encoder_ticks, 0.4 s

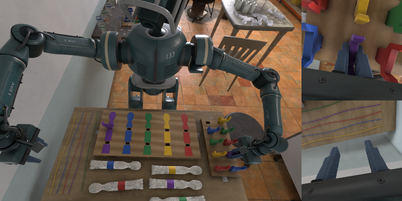R joints -42 137 30 73 -51 82 -82, 515 -405 221, -1 0 -100, 100 1 -1, 46. L joints 68 72 -76 88 -77 79 -77, 450 389 28, 0 -33 -94, -100 -1 1, 12. Torso joints 403. Base. Camera 650 -20 771, -56 0 -83, -3 100 2
1570,3606,2389,2874,1463,2980,1116,46,2822,2865,1189,3044,1169,2945,1168,12,403,0,0,2048

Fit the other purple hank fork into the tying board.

1569,3606,2389,2874,1463,2980,1116,46,2888,2874,1231,3076,1182,3042,1221,0,403,0,0,2048
